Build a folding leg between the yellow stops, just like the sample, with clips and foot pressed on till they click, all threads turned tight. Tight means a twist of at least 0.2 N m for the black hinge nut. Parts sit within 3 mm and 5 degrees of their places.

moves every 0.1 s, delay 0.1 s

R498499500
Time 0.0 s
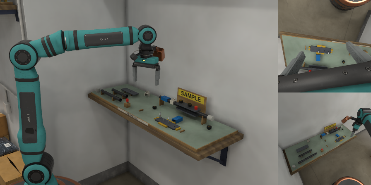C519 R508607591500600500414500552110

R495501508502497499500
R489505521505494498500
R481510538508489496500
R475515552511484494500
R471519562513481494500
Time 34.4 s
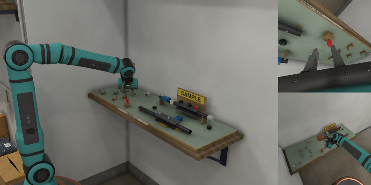C519 R483651666506587550401500511033

hold
hold
hold
hold
R500507504
R500514509
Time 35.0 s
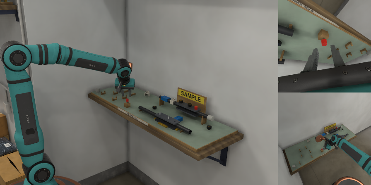C519 R481652668507586550401500513033

R501519512
R501518512
R500516510
R500515508
hold
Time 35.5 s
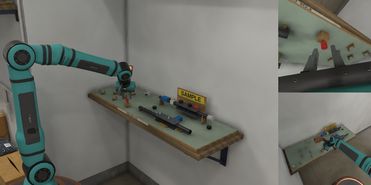C519 R482659672507586550401500513033

R500505503
hold
R499499500500500500467
hold
hold
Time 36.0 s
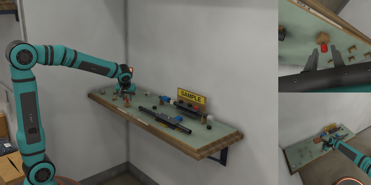C519 R482661673507586550401500513023

hold
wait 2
R499487500
R500474499
R503461495
R509455488500499500500
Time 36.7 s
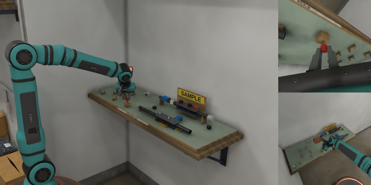C519 R482658673507586550401500513016

R520459476500498500500
R531467464500496500500
R540477455500495500500
R545485449500495500500
R547491447499495500500
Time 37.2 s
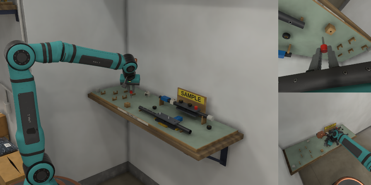C519 R490644664505586551400500510016

R548495445499494500500
R548498445499494499500
R548500445499494499500
R548501445499494499500
R548502445499494500500
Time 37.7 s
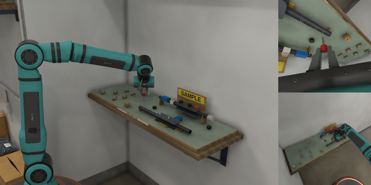C519 R511642641501586551400500501016

R548504445500494500500
R548505445500495500500
R547507445500495500500
R547509446499495500500
R546510447499494500500
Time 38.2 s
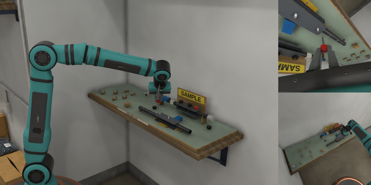C519 R530644620497586551400500494016

R545511449499495500500
R538511457500495500500
R529509466
R517506479
R508502489
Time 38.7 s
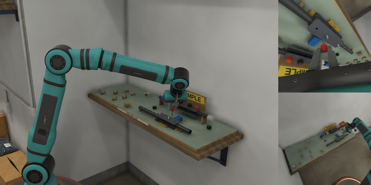C519 R545648603493586550401500487016

hold
hold
hold
R499504499
R499510499
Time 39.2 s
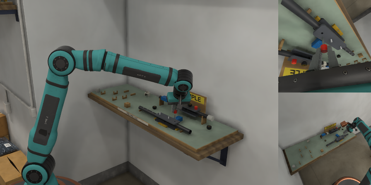C519 R547649601493586550401500487016

R499514499
R499514499
R499513499
R499513500
R499514500
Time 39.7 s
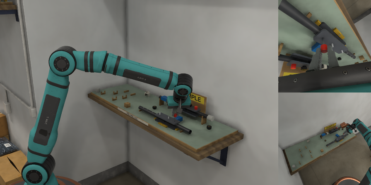C519 R547655601493586550401500487016

R498515500
R498515500
R499514500
R499509500
hold
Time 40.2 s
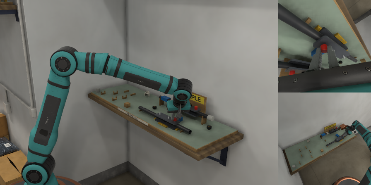C519 R547661601493586550401500487016

hold
hold
R499500500500500500514
hold
hold
hold
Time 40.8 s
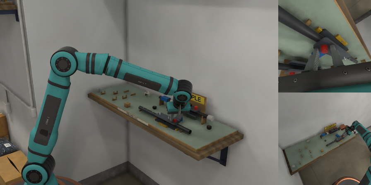C519 R547662601493586550401500487030

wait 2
R499485496500499499500
R498472495499499498500
R493464507497496493500
R487466526494493488500
R481476546491489484500
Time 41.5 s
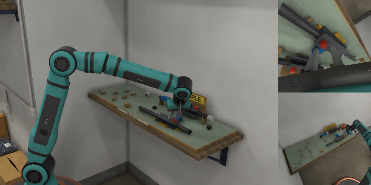C519 R547656600494587549401502486030

R478486558489486483500
R476495564487484485500
R475501566486483487505
R474505567485483490500
R474507567484483492506
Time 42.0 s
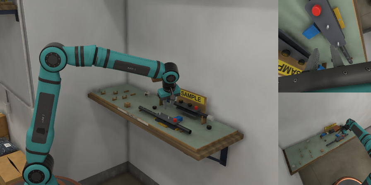C519 R538651624505594534408518464035

R474510567483482495500
R474512567483482497500
R475515566483482500500
R476516563484483502500
R480515553486485503500
